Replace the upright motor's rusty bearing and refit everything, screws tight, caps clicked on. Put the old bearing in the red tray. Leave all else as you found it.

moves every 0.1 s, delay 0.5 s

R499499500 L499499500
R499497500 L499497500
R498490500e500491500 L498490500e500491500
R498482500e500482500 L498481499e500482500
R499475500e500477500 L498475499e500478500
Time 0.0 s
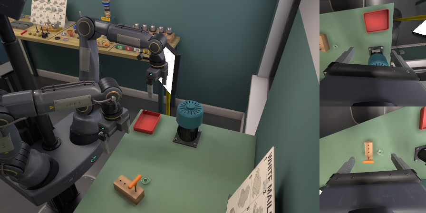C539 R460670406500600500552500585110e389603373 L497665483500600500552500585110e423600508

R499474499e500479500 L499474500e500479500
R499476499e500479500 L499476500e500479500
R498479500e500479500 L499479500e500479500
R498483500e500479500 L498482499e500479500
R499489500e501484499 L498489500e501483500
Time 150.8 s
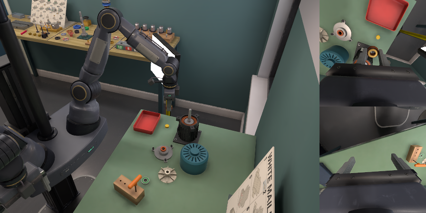C539 R405669343500600500552500585110e339584376 L507695486500600500506500600034e447588500

L473520512
L484515507
L492511504
hold
L499501501
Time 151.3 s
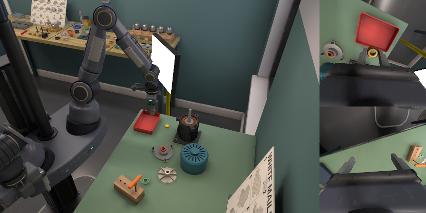C539 R405669343500600500552500585110e339584376 L488709495500600500506500600034e443586503

hold
L499499500
L499500500
L499507500
L500515500
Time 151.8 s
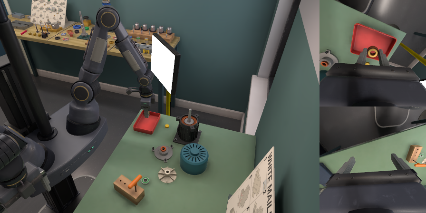C539 R405669343500600500552500585110e339584376 L482715498500600500506500600034e445587503

L500524500
L500529500
L499524500499500500500
L499515500
L499510500
L499507500
hold
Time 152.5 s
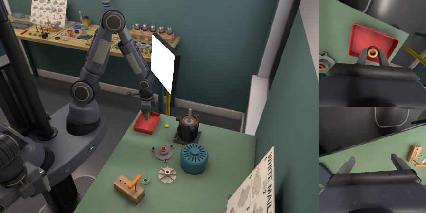C539 R405669343500600500552500585110e339584376 L482723498500600500506500600034e456593502

hold
hold
L499500500500500500514
hold
hold
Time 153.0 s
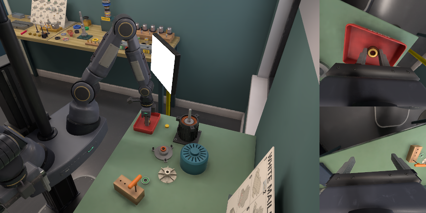C539 R405669343500600500552500585110e339584376 L482731498500600500506500600034e462596501

hold
hold
hold
hold
hold
L500492500500500500503
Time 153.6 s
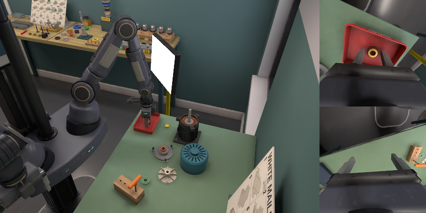C539 R405669343500600500552500585110e339584376 L482731498499600500506500600048e462597501

L500483500
L499475500
L498472497500502500500
L499479486500509500500
L500489474500516500500
L501495461500523500500
L500498453500528500500
L500499449500531500500
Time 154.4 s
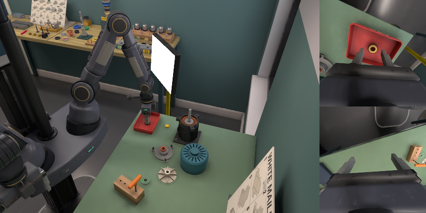C539 R405669343500600500552500585110e339584376 L483723498500600500507500600051e456592502

L500499448500531500500
L500498447500531500500
L500498449499531500500
L500499449499531500500e516508482
L501499449499531500500
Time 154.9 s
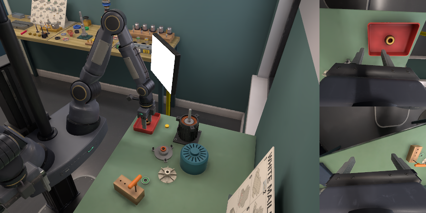C539 R405669343500600500552500585110e339584376 L483718479499600500544500590051e453589498

L501498448499531500500
L500498449499530500500
L500498448500531499500
L500499450500530499500
L500499450499530500500
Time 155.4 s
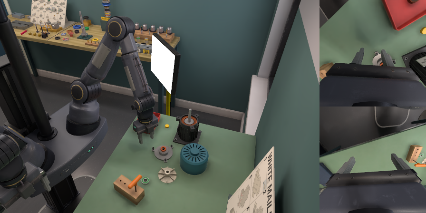C539 R405669343500600500552500585110e339584376 L483718451499600500586500550051e460592487

L500499451499530500500
L500500460500524500500
L500502467500519500500
L500505481499512500500
L500508492
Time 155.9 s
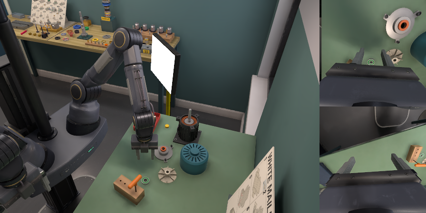C539 R405669343500600500552500585110e339584376 L484717420500600501599500489051e470601470

L500506500
L500504501500500500500
hold
L499501501
hold
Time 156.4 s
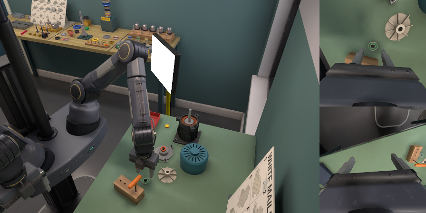C539 R405670343500600500552500585110e339584376 L484720405500600500592500460051e474607461

L499500501
hold
hold
hold
hold
L500500501
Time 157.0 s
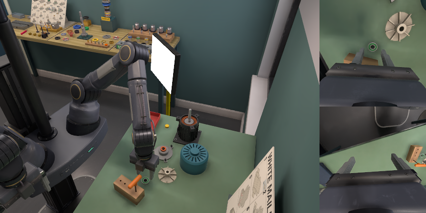C539 R405669343500600500552500585110e339584376 L484721405500600500592501460051e475608461

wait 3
L499506501
L499514501
L499520500
L499521500499500499500
L499516501
L499509501
L500504501500500500500
hold
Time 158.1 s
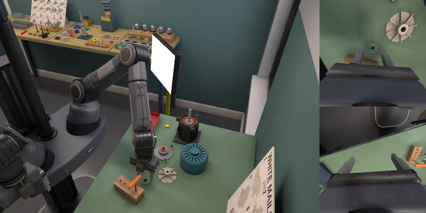C539 R405669343500600500552500585110e339584376 L484725405499600500592501460051e476611458

hold
hold
L499499501500500500460
L499499501500500500460
L499499501500500500460
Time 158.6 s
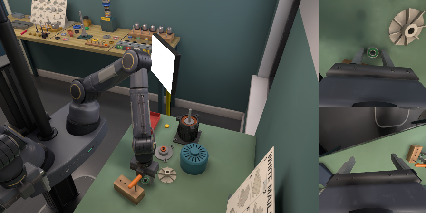C539 R405669343500600500552500585110e339584376 L484732405500600500592500460051e477613456

hold
L500499500500500500460
L500499500500500500466
hold
hold
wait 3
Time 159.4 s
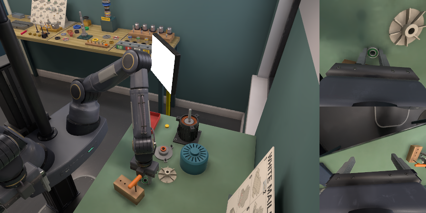C539 R405669343500600500552500585110e339584376 L484732405500600500592500460033e477613456

hold
L499493501
L499485501
L499474501
L500466502500499500500
L504467507500495500500
L510472515500489500500
L519475526500480500500
L525476534500473500500
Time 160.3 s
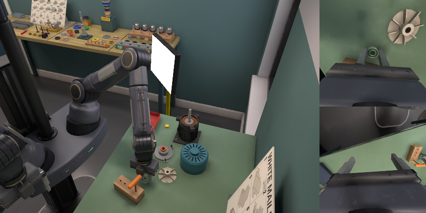C539 R405670343500600500552500585110e339584376 L484725405500600500592500460033e476610459

L528476539500469500500
L529476539500468500500
L530475539500468500500
L528476538500470500500
L529476539501469500500
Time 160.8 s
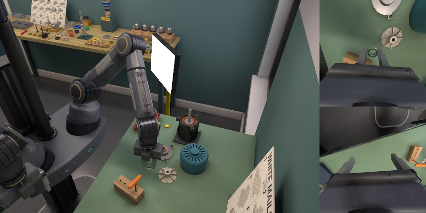C539 R405670343500600500552500585110e339584376 L491710415500600500599500486033e470601471

L528476539501469500500
L528476538500469500500
L529476539500469500500
L528476538500469500500
L528476538500469500500
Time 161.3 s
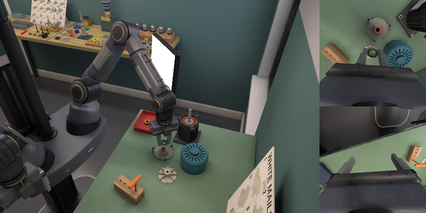C539 R405669343500600500552500585110e339584376 L508697436500600500590500544033e464595484

L529479540501468500500
L528484538501470500500
L525492534500473499500
L519499527500478499500e509507505
L511505517500487500500
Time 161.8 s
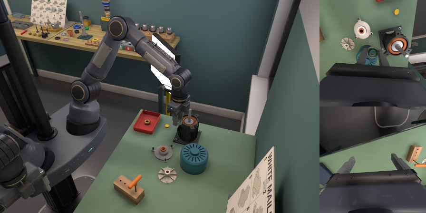C539 R405669343500600500552500585110e339584376 L523685457500600500550501587033e461593490

L505508508500494500500
L501506502
hold
hold
hold
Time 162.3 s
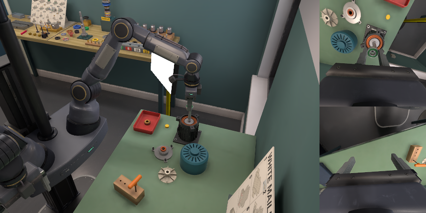C539 R405669343500600500552500585110e339584376 L535682473500600500508500600033e464596492

hold
hold
L498498499
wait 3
L499505500
L499510500
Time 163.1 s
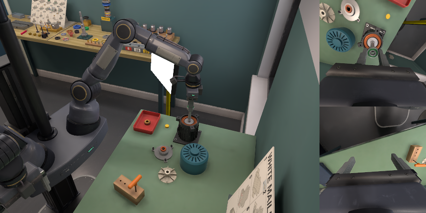C539 R405669343500600500552500585110e339584376 L535683473500600500507500600033e465596492

L499514500
L499515501
L499518501
L499518500
L499514500
L499511500
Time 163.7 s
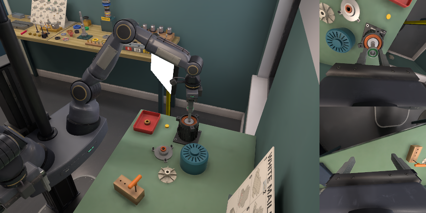C539 R405669343500600500552500585110e339584376 L535686473500600500507500600033e466597492

L499508500
L499506500
hold
hold
hold
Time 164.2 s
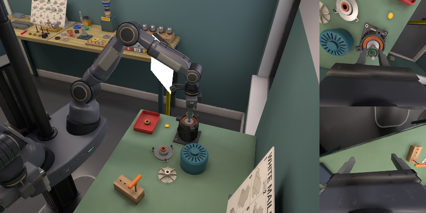C539 R405669343500600500552500585110e339584376 L535695473500600500507500600033e469599491

L499499500
hold
hold
hold
L499499500500500500517
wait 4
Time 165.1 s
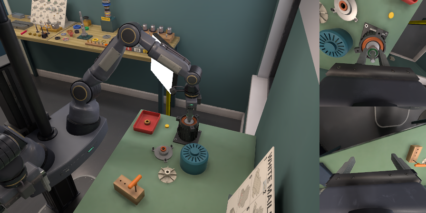C539 R405669343500600500552500585110e339584376 L536697473500600500507500600033e469600491

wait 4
L499492500500500500492
L499483500
L499470500
L498463501
L493468503
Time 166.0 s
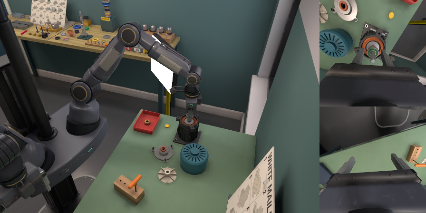C539 R405669343500600500552500585110e339584376 L536697473500600500507500600050e469600491

L486481506
L475500512
L465516517
L459525519
L458528520
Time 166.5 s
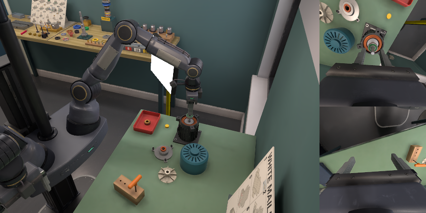C539 R405669343500600500552500585110e339584376 L535684473500600500507500600042e464596493

L458530519
L458530519
L457530520
L458529520
L458529520
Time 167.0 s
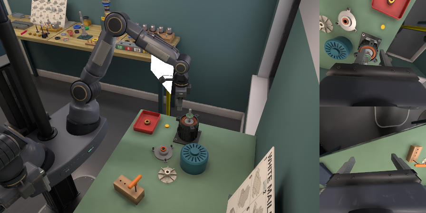C539 R405669343500600500552500585110e339584376 L521687480500600500507500600042e455591497

L460528519
L466525516
L473522512
L483518508
L492513504
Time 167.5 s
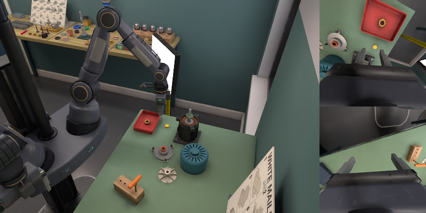C539 R405669343500600500552500585110e339584376 L496706491500600500507500600042e446588503

L497506501
hold
hold
L500506500
L500512500
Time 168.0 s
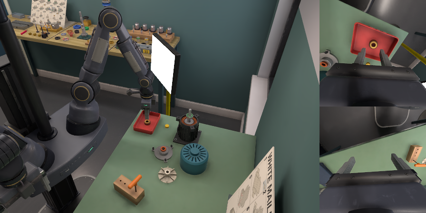C539 R405669343500600500552500585110e339584376 L483717498500600500507500600042e448589504

L500516500
L500516500
L499513501
L499508501
L499504500
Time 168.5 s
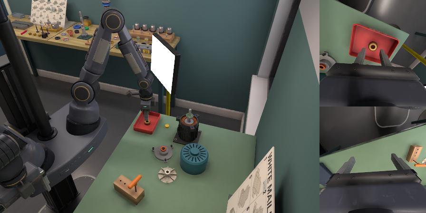C539 R405669343500600500552500585110e339584376 L482721498500600500507500600042e453591503

hold
hold
hold
L499499500500500499460
L499499500500500499460
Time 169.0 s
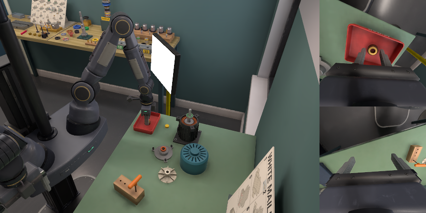C539 R405669343500600500552500585110e339584376 L482728498500600500507500600042e459595502

L500499500500500500460
hold
hold
L499500501500500500471
hold
hold
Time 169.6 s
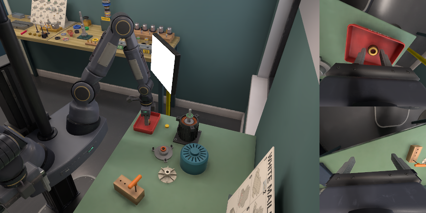C539 R405669343500600500552500585110e339584376 L482728498500600500507500600042e459595502

L499500500
hold
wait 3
L499494500
L499487500
L501477499
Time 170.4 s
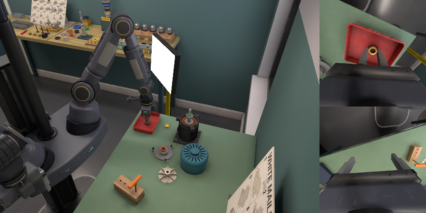C539 R405669343500600500552500585110e339584376 L483728498500600500507500600026e459595502

L504471498
L515470493
L526472487
L535470484
L536470483
L536470483
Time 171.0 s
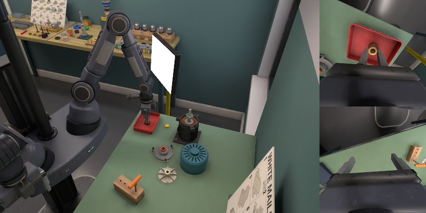C539 R405669343500600500552500585110e339584376 L483721498500600500507500600026e451590503

L536470483
L536470483
L537469483
L537469483
L535470483
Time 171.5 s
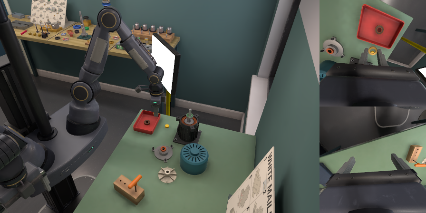C539 R405669343500600500552500585110e339584376 L499705490500600500507500600026e448588501

L535472483
L533477485
L530487486
L525498488
L516505493
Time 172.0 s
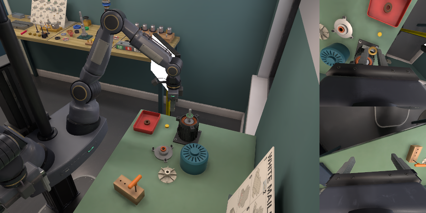C539 R405669343500600500552500585110e339584376 L519689481500600500507500600026e455590497

L506508497
L500505500
hold
hold
hold
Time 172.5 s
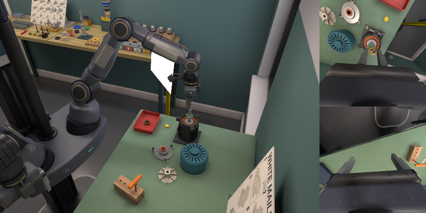C539 R405669343500600500552500585110e339584376 L535682473500600500507500600026e465596491

L499506500
L499512500
L499517500
L500518500500499499500
L499517500
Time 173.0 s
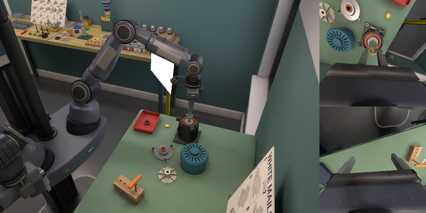C539 R405669343500600500552500585110e339584376 L536684473500600500507500600026e465596491

L498512501
L499506501e503503503
hold
hold
hold
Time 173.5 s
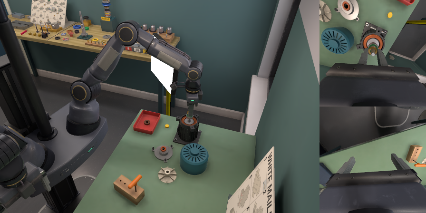C539 R405669343500600500552500585110e339584376 L536691473500600500506500600026e467598491

L499503500
L499507500
L499511500
L499516500
L499520500
L498522500
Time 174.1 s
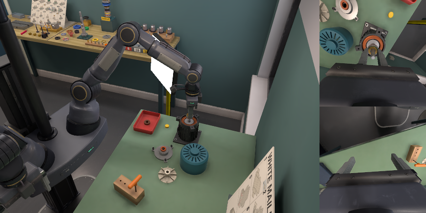C539 R405669343500600500552500585110e339584376 L536694473501600500506500600026e469599491

L498523500
L498522500
hold
hold
hold
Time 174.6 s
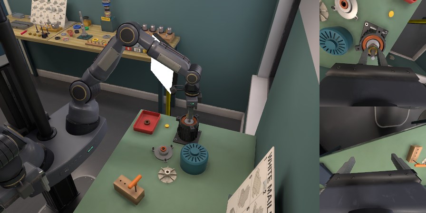C539 R404670343500600500552500585110e339583376 L536695473502600500506500600026e469599491

L498517500
L498520500
L498521500
L498522500
L498523500
hold
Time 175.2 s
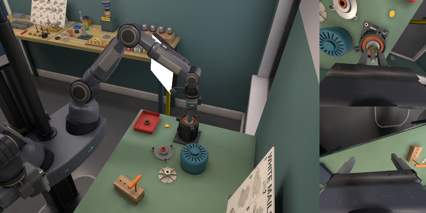C539 R404670343500600500552500585110e339584376 L536697473502600500506500600026e470600491

hold
L498519500
L498515500
L498511500
L498506500
L498503500
L498500500
